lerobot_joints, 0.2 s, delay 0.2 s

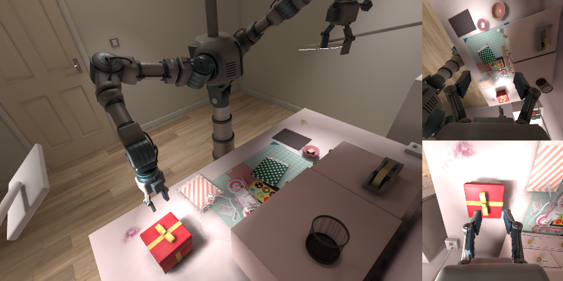R joints 56 126 -90 104 -76 58 -12, 108 -679 235, -1 0 -100, 23 97 0, 45. L joints 128 -12 -108 38 -47 104 96, 504 -86 592, 0 0 -100, 72 -69 0, 85. Torso joints 439. Base. Camera 529 -957 817, -44 67 -60, 87 49 -9
{"right_j1.pos": 55.9, "right_j2.pos": 126.1, "right_j3.pos": -90.1, "right_j4.pos": 104.3, "right_j5.pos": -76.0, "right_j6.pos": 58.3, "right_j7.pos": -12.4, "right_grip.pos": 47, "left_j1.pos": 128.4, "left_j2.pos": -11.5, "left_j3.pos": -107.8, "left_j4.pos": 38.4, "left_j5.pos": -47.3, "left_j6.pos": 104.3, "left_j7.pos": 95.9, "left_grip.pos": 88, "t1.pos": 439.5, "forward.pos": 0.0, "left.pos": 0.0, "turn_left.pos": 0.0}

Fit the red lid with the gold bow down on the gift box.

{"done": true}
